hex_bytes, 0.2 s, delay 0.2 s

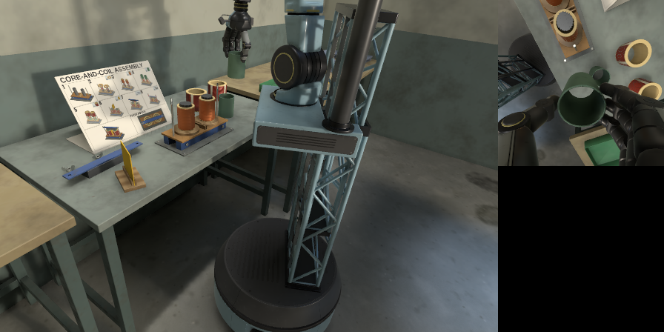R -28 285 1401, -1 100 1, -52 -2 86, 75, tips 0 -49 176, 30 41 177, 0 50 178, -30 41 178. Base. Camera 1394, 4 53 85, 100 -8 0

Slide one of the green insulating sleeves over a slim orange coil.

A6E7367E88008008009A6800800800800800800800800800800800800800800800
